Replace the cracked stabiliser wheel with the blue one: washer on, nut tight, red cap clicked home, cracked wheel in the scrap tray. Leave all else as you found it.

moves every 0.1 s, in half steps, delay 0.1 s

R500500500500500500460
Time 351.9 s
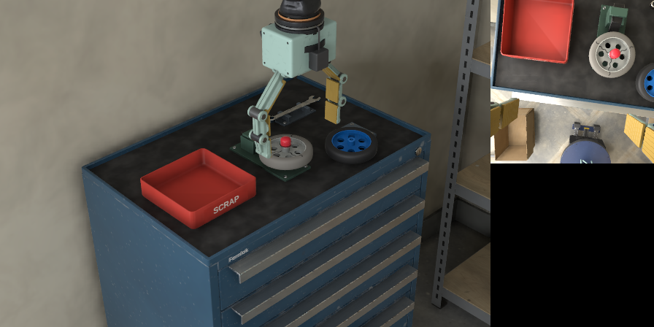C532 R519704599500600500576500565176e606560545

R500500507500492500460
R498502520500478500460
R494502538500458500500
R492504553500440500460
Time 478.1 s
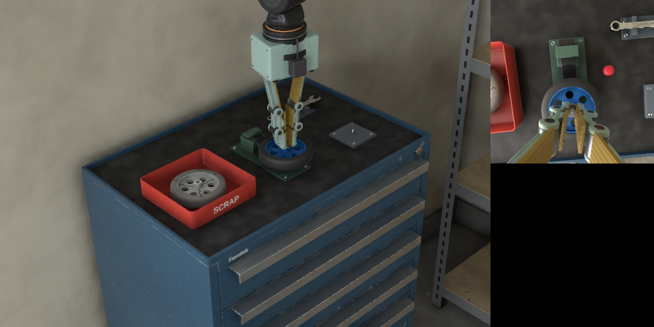C532 R514726638500600500592500539012e593583573

R500500500500582500500
R500500500500582500500
R500500500500580500500
R500500500501580502500
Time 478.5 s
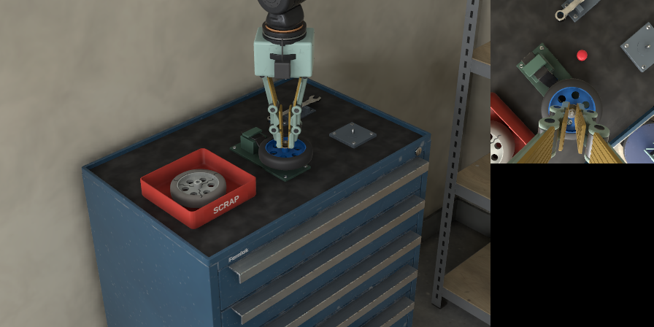C532 R514726638500600500598500479012e593583573

R500500500501582502500
R500500500500582500500
R499500498498582501500
R499500498500582500500
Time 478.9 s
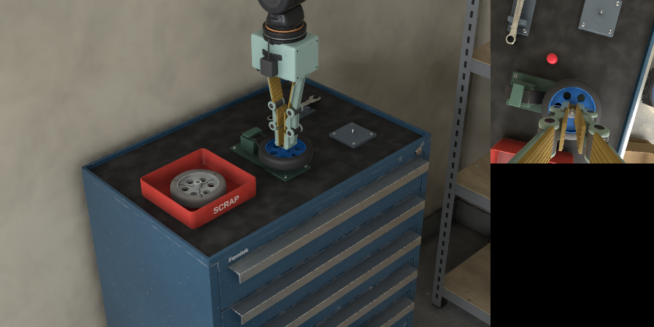C532 R514726638501600500568500427012e593583573

R500500500500582500500
R500500500500582500500
R500500500501582502500
R498500501500566500500
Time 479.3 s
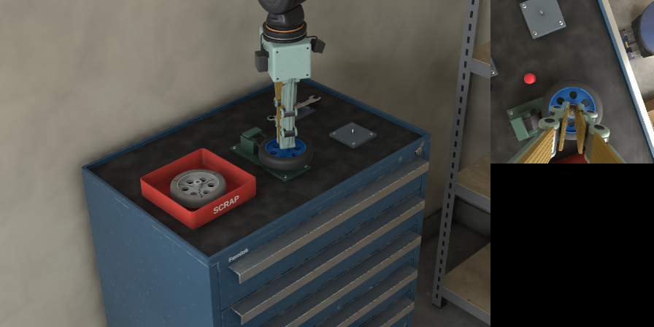C532 R514726638500600500513500401012e593583573

R498500501500534500500
hold
hold
hold
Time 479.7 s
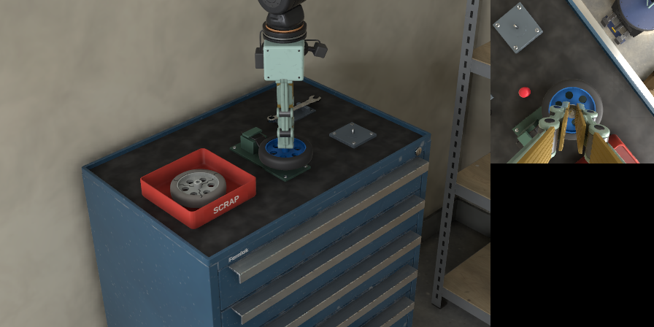C532 R514726638500600500491500400012e593583573

R500500500500500500510
hold
hold
hold
R500500500
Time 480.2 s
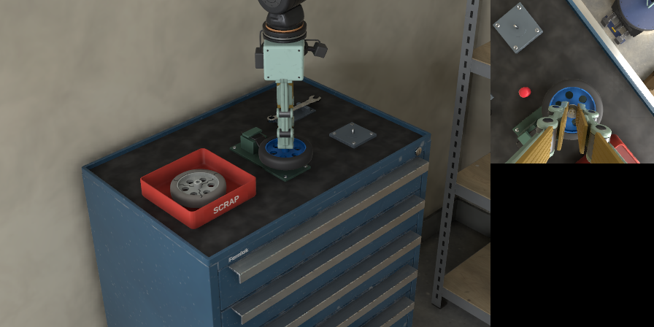C532 R514726638500600500491500400021e593583573

R500488500
R498474501500498500500
R502462511500478500500
R502462524500454500507
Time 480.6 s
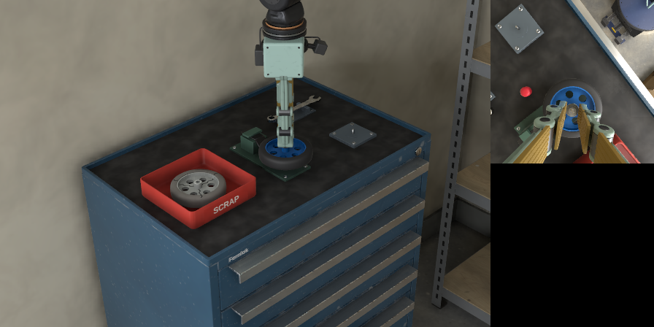C532 R514723638500600500491500400022e594582572

R504474535500438500500
R506486538500430500500
R504496539500426500500
R507498540500424500500
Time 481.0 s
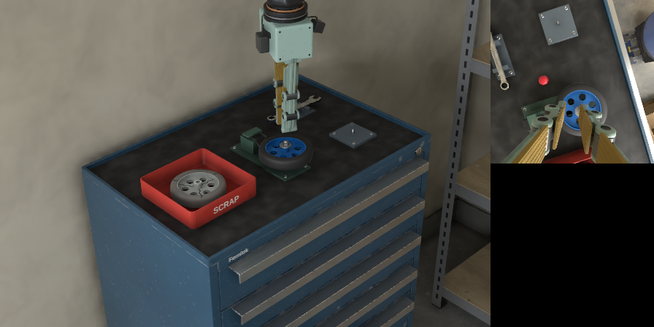C532 R515717645500600500533500405029e596582574

R505500541500424500500
R505500541500424500500
R504500539500426500500
R505500541503426501500
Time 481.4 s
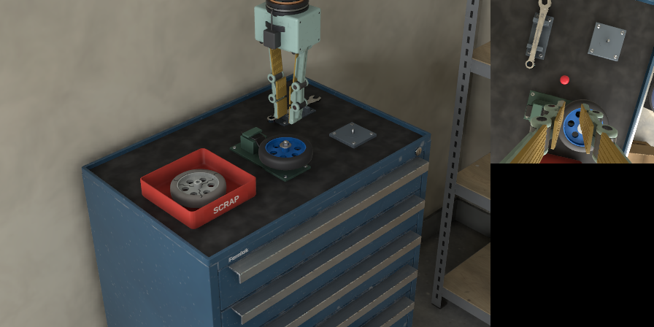C532 R516717653500600499578500438029e596586580

R507502540503426501500
R506500538500424500500
R504500539500424500500
R504500542503426501500
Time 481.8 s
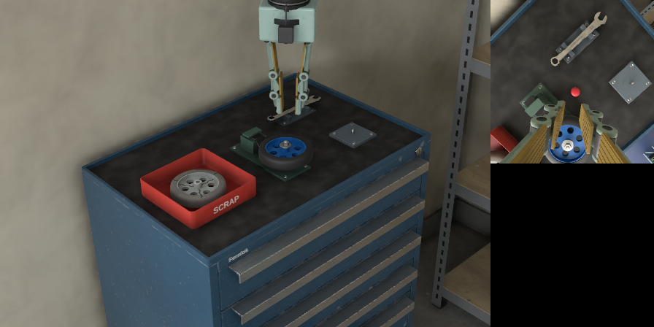C532 R517717662500600499599500490029e596590585

R507502540503426501500
R507502540502424499500
R505500541500424500500
R504500539500426500500
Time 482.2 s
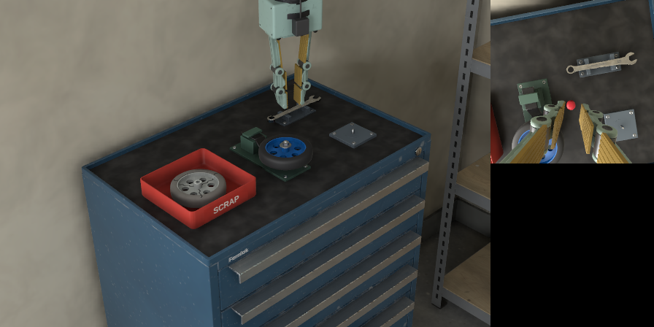C532 R519717671500600500589500545029e596595590

R505502541501426502500
R505500541503426501500
R505500541503424501500
R504502539503424501500
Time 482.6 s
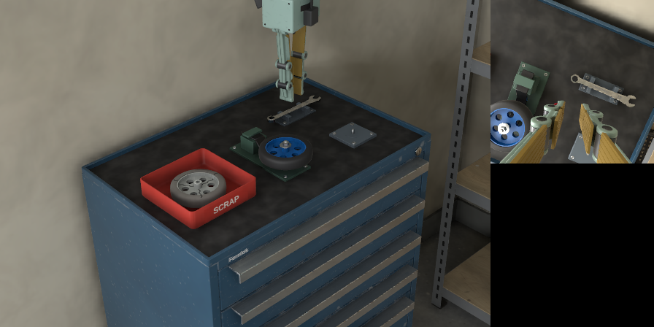C532 R520717679500600499552500586029e596600595

R506502538500426500500
R507502540500426500500
R505508541501426502500
R505510541503426501500
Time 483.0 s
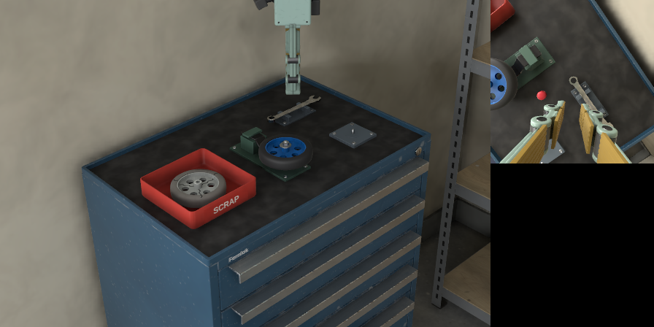C532 R521717687500600499498501600030e596607601

R504518539503426501500
R504528539502428499500
R505534527500448500500
R502534515501472502500
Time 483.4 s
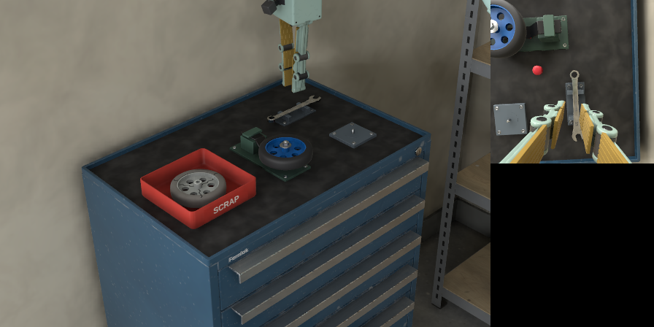C532 R522721696500600500445501584029e595615607

R500522504
R500508500503498501500
hold
R500498500
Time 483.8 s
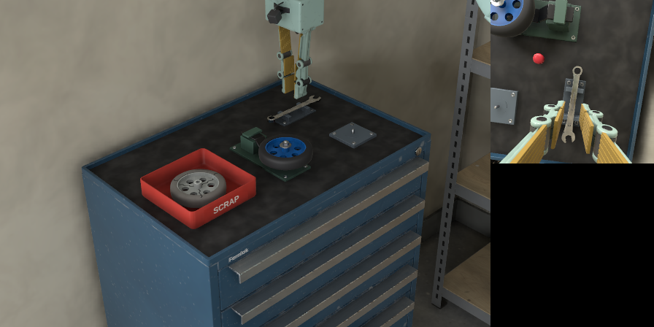C532 R522726698500600500435500576030e595618608

hold
R500514500
R500528500
R501542502
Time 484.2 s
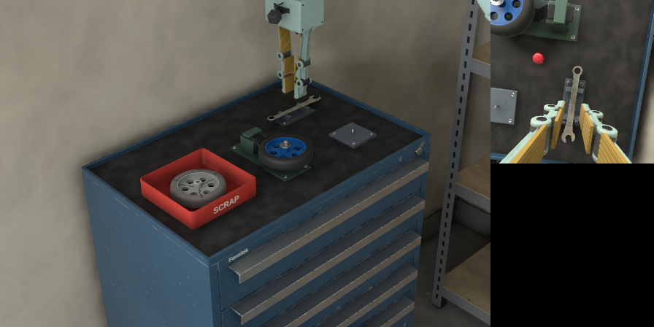C532 R522726698500600500435500576030e595618608

R501546502
R500540500
R498532501
R500520500
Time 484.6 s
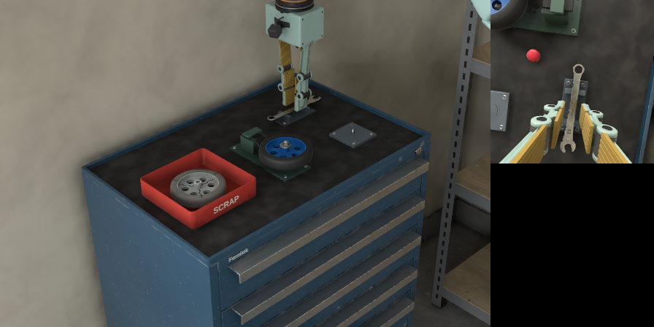C532 R522735698500600500435500576030e594621609

hold
hold
R500498500500500500470
hold
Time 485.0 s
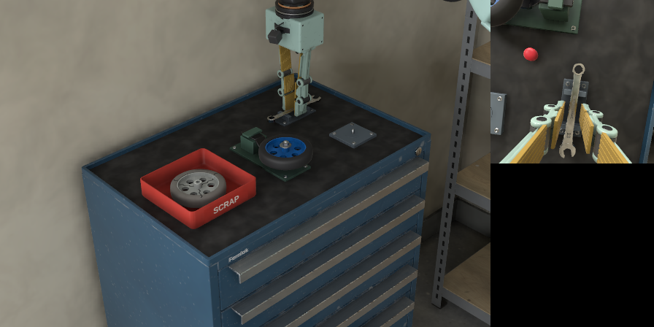C532 R522738698500600500435500576029e594622610

hold
hold
hold
hold
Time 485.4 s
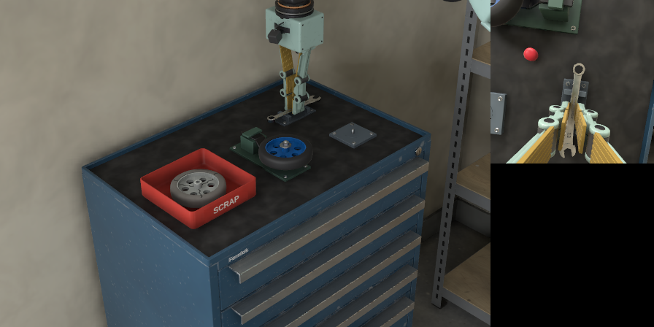C532 R522738698500600500435500576013e594622610

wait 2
R499486498
R499470498
R499442494
R495424484
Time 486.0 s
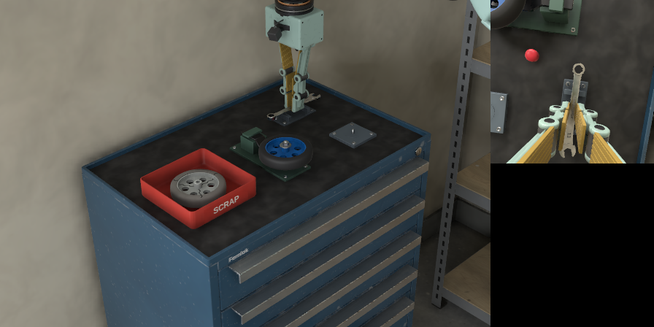C532 R522735698500600500435500576013e594620609

R488420460
R479434436
R472462417
R468482405
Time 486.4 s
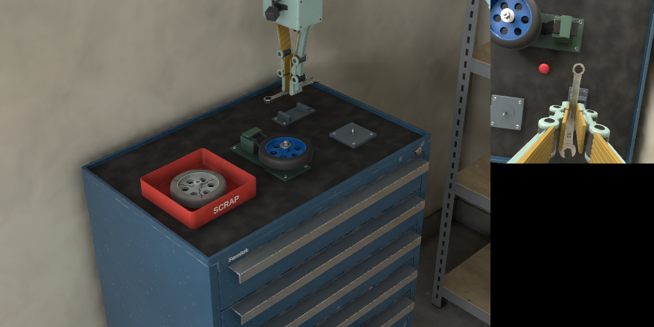C532 R520720690499600501435499576013e595609602

R467498404
R467500401
R467498401
R467498401
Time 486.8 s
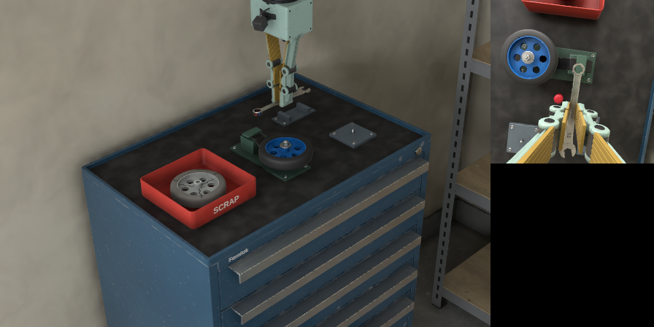C532 R513718670500600501435499576013e593598589

R467498401
R467500401
R468498403
R467500404
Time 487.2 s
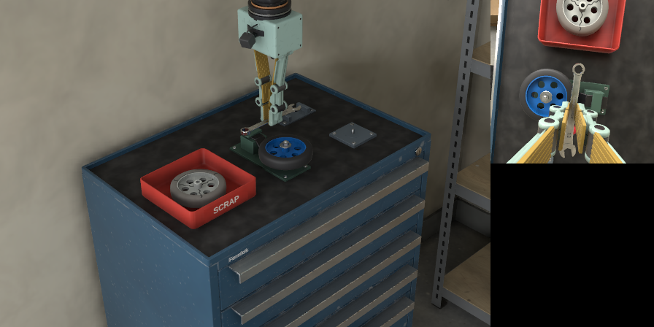C532 R506718648500600501435499576013e590589577

R467502404
R469510407
R475520426
R484530449
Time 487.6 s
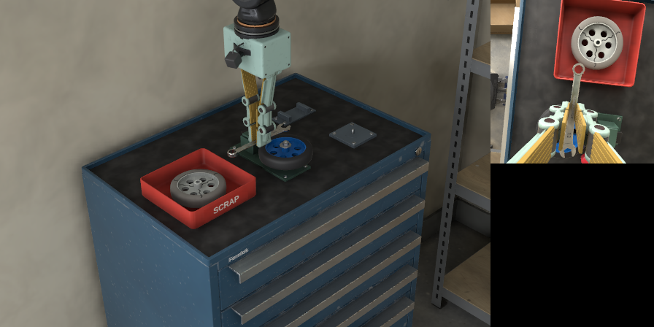C532 R499719628500600501435499576013e586584566

R491534477
R499528494
R501514502
hold
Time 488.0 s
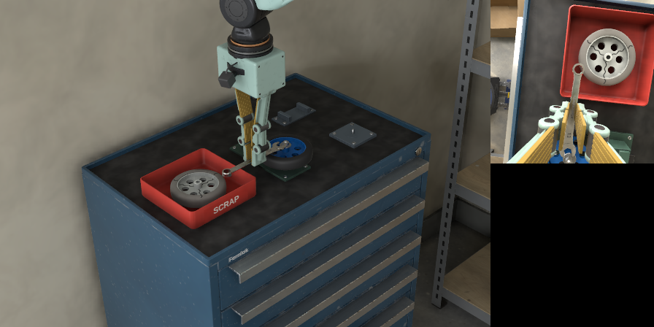C532 R497726621501600500435500576013e583586563

hold
hold
R501498502500498500500
R506498506
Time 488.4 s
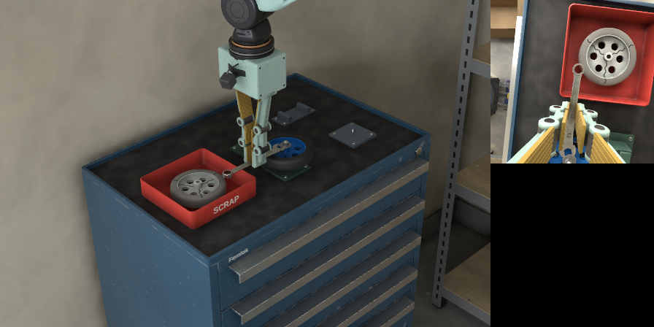C532 R497726621500600500435500576013e584586564

R507498508
R507498508
R505498509
R506500510
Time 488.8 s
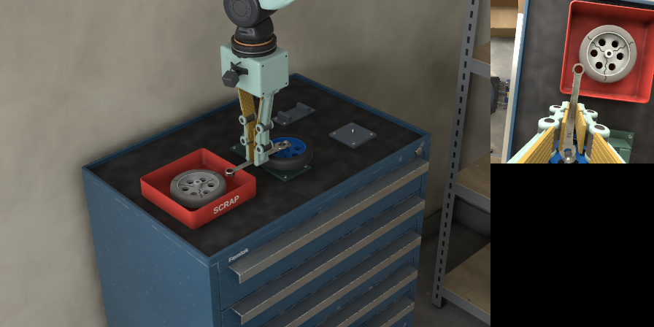C532 R498726623500600500434500575013e584586564

R507500512
R507500512503498501500
R505500509
R505500509
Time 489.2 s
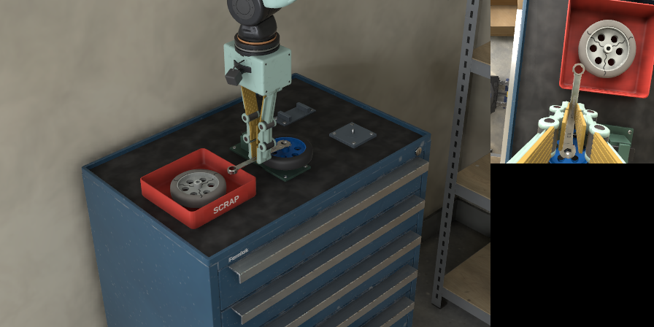C532 R499726625499600500435500576013e585585565

hold
hold
hold
R497498502500504500500
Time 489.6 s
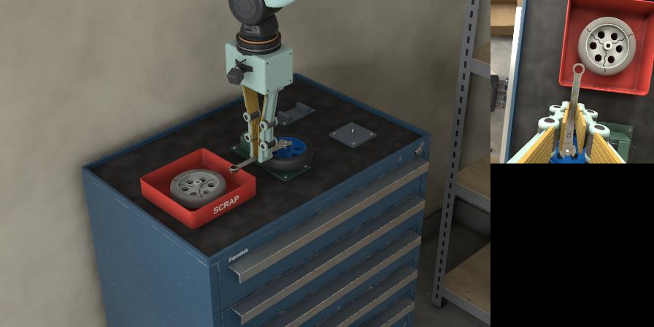C532 R500726626500600500434500576013e586585566

R494498506500512500500
R490500511500518500500
R489502513500522500500
R490502515501524502500
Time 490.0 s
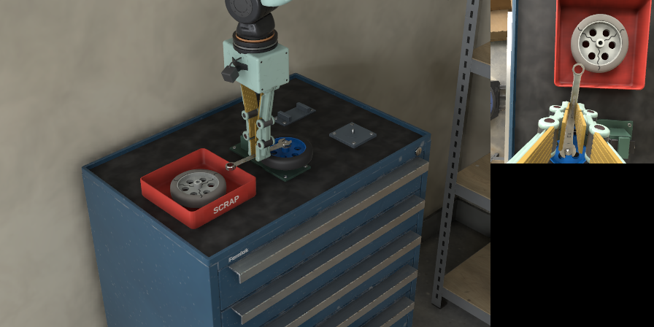C532 R499726627501600500442501582013e585587567

R490502515502526503500
R491502517502526503500
R491502517504526502500
R491502519503528501500
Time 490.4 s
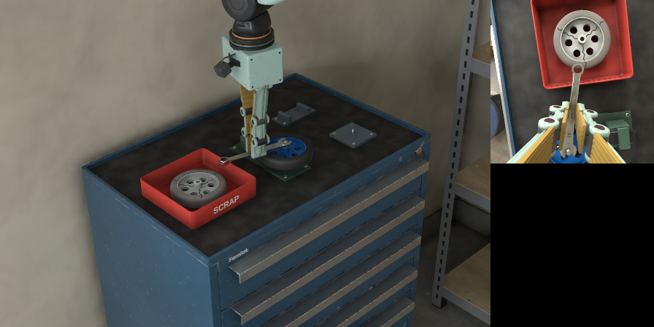C532 R497726630501600499458501591013e583589569

R492502518504526502500
R494500517502524503500
R495502515504518502500
R496502514
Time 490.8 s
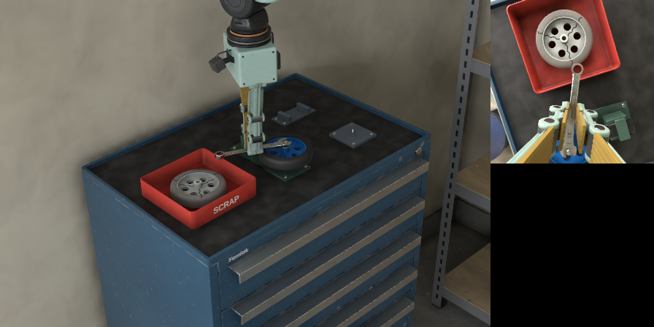C532 R496725632500600499474501597013e583591570

R496502514503506501500
R496502514
R496502516
hold
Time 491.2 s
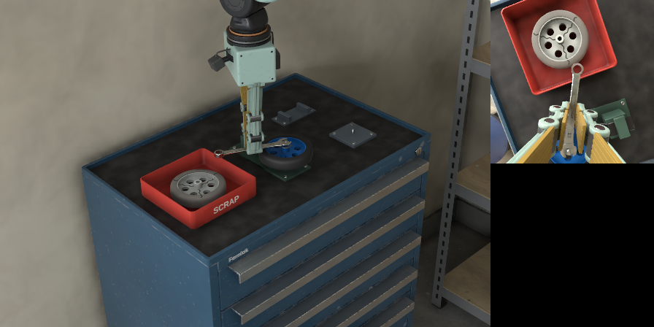C532 R496725633500600499476501597013e582592571

hold
R496502509504498502500
R498502504504494502500
R499502498504490502500
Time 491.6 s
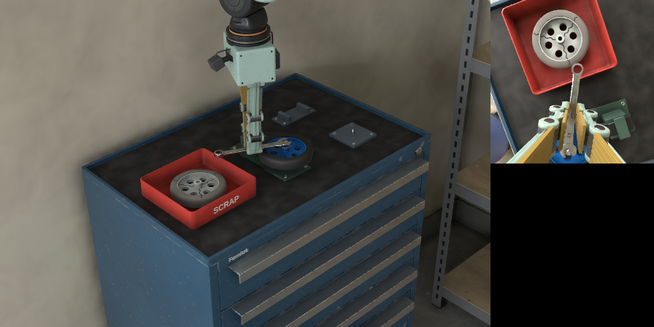C532 R496726633501600499475501597013e582592571

R499502494503488501500
R491502489
R481498488
R480484489500498500500
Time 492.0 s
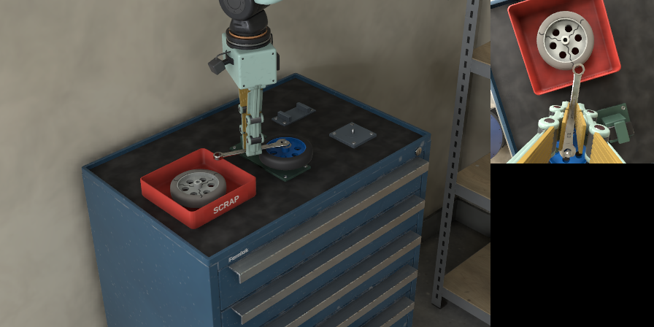C532 R495726631500600500470500595013e582591570

R487470498
R508464530501492502500
R528466564501488502500
R540482588498486501500
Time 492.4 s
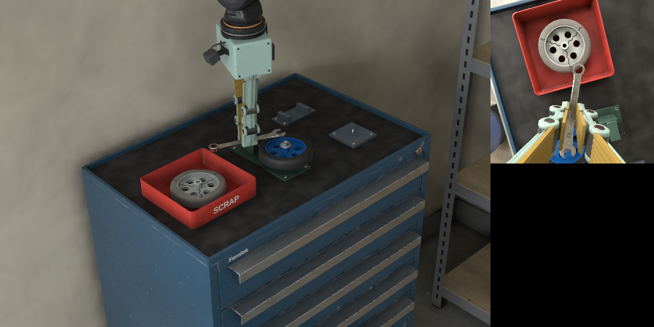C532 R494719634500600501466499594013e582591569

R545492597498486501500
R543500598500484500500
R542500596502484499500
R540500597503486501500
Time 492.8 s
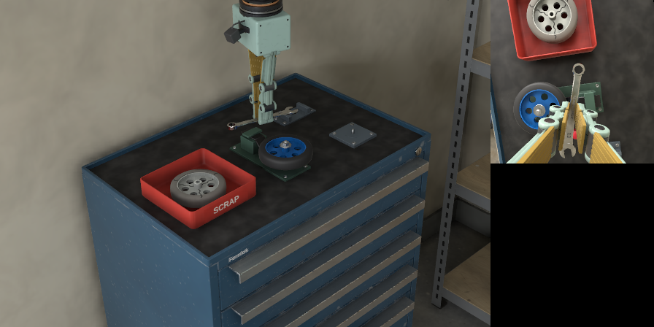C532 R503718654499600499456501590013e587594580

R543502598503486501500
R543500598503484501500
R544500595503484498500
R543504598503484498500
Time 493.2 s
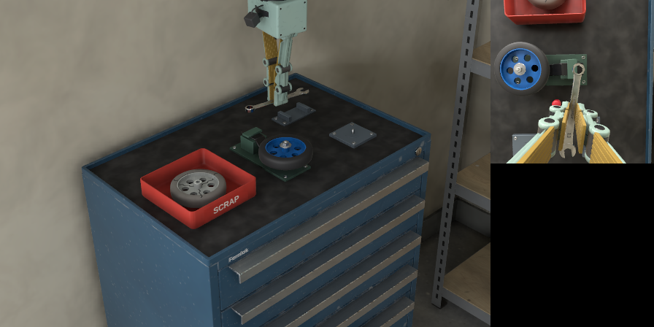C532 R512718675499600499446500584013e591602592

R540512592503486501500
R536536581503488501500
R529562566503490501500
R515576542
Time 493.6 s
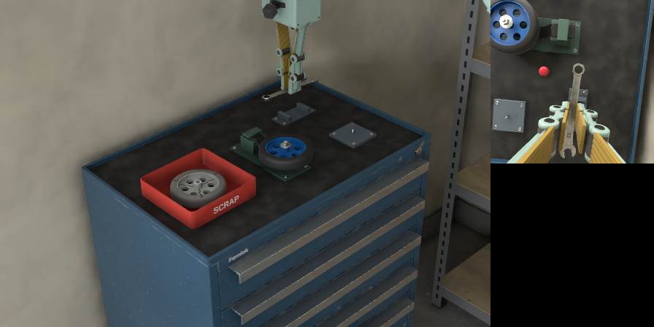C532 R521722694500600499437501578013e595613604

R508572521504496500500
R500554504504498500500
R499534498
R498516497
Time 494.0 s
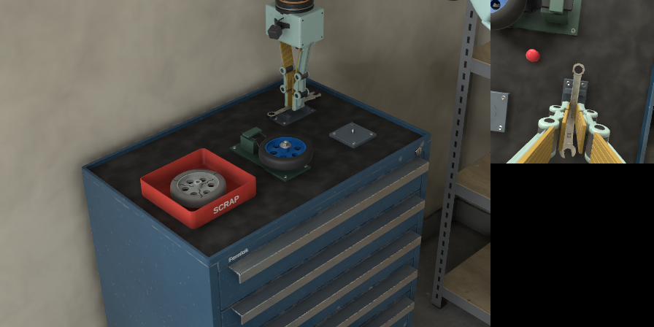C532 R522736698500600500435500576013e594621610

R499508498500500500515
R499504498500500500500
R500502500
hold
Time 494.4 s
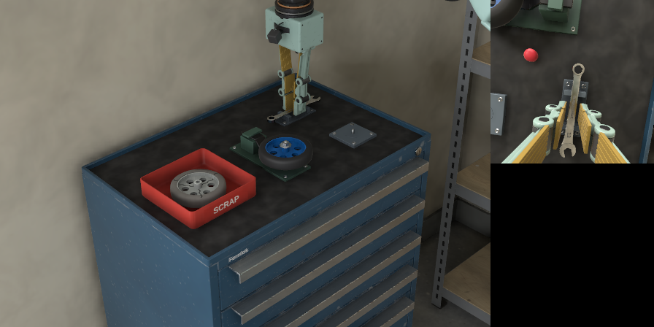C532 R522738698500600500435500576028e594621609

hold
hold
R500486500
R499468498
R499442487
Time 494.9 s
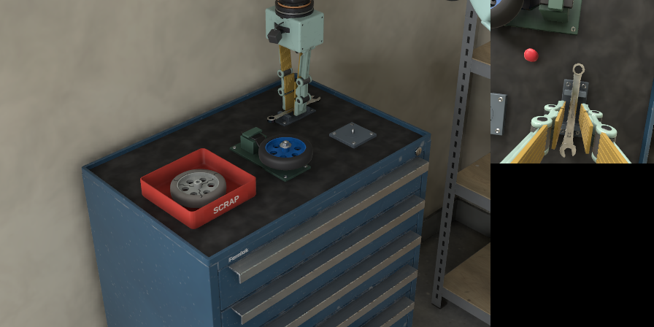C532 R522737698500600500435500576028e594621609

R498430473500500500512
R495436445
R492458419
R490482399
